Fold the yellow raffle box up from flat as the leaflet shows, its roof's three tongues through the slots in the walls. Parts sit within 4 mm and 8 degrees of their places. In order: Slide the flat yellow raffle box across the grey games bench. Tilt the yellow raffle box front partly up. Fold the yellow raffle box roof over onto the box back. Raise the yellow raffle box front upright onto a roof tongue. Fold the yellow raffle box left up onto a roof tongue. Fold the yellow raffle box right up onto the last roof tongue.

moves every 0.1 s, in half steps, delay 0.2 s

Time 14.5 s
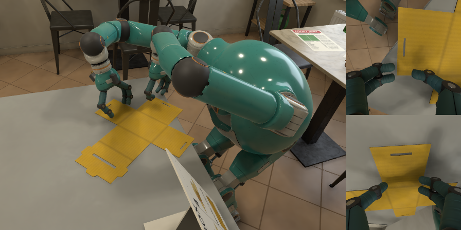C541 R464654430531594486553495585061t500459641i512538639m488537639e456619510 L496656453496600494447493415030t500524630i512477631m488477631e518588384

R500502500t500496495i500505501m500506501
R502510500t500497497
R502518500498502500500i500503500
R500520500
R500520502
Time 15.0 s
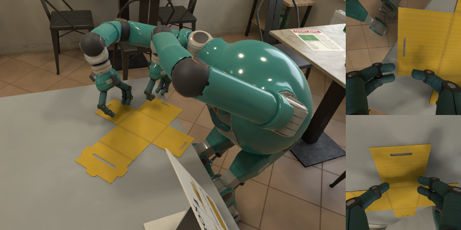C541 R465655430531594486553495585057t500462639i512536639m488537639e456619510 L497656453496600494447493416030t500524630i512477631m488477631e518588384

R500518502
R500520500
Ri500501502
R500518502502500498500
Ri500500503
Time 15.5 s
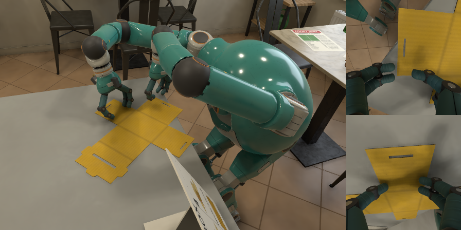C541 R465658430530594484554497584059t500461637i512538637m488538639e456621511 L497656453496600494447493416030t500524630i512477631m488477631e518588384

Rt500499502
Ri500500503
hold
Ri500501504 L500502500
Ri500501503 L498512500
L498522502500498500500
R500518500i500502503 L498524502
L498518500
L498510498
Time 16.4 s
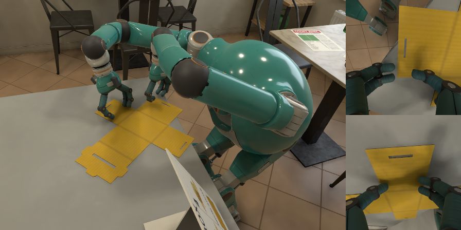C541 R465657430531594485554496584059t500461638i512537638m488538639e456621511 L497658453496600494447493415030t500524630i512477631m488477631e517589385

L497506496
L494504491
L492504487
L489504486
Rt500498501i500503503 L492502487
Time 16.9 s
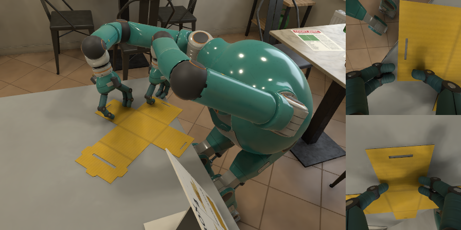C541 R465657430531594485554496584059t500461638i512537638m488538639e456621511 L497661452496600494448493415030t500524630i512477630m488477630e516590384

hold
L495504493i500502500m500502500
Rt500498500 Li500503500m500503500
Lm500504500
Ri500504503 Li500504500
Lm500505499
Ri500505503 L498500498500500500500i500505500
Rt500499501 L495490497i500505499m500505499
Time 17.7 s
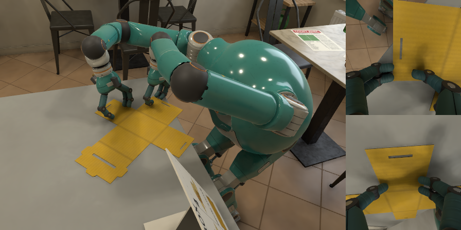C541 R465657431531594485554495584059t500461637i512537639m488538639e456621511 L496660451496600495448493415032t500524630i512475631m488475631e517591383

L495480493498498500500
L492464487
Rt500499500i500506502 L489452484m500505498
L484448476i500505498
L481448471
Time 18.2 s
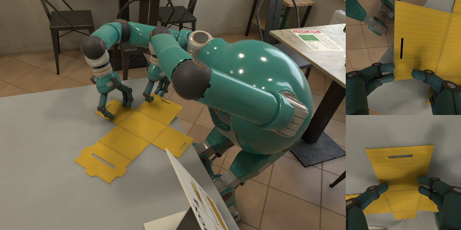C541 R465657430531594485554496584059t500461638i512537639m488538639e456621511 L495655450496600494448493415031t500524630i512476632m488475632e518588382

L475450464m500506498
Rt500500501i500507503 L472458458i500505498m500506498
R500520502 L469466453i500505498m500506498
Rt500501501i500508503 L469474453
L472482454498500498500
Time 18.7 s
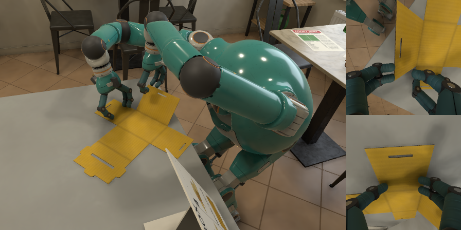C541 R465657430531594485554496584060t500460637i512537638m488538639e456621511 L491641443496600495448493415030t500524630i512477630m488477630e521583377

Ri500508503 L476490457i500501501
Ri500508503 L485498472m500501501
R500518502 Li500499502m500499502
Ri500508503 Li500497502m500496502
Li500497501
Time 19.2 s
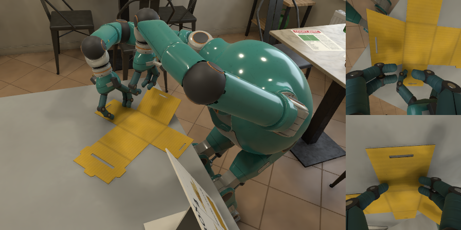C541 R465657430531594485554496584059t500461637i512538638m488538639e456621511 L485637434497600494448493415026t500524630i512481629m488481629e523583372

hold
Lm500498500
Rt500499500 Li500499500
L496500503
hold
hold
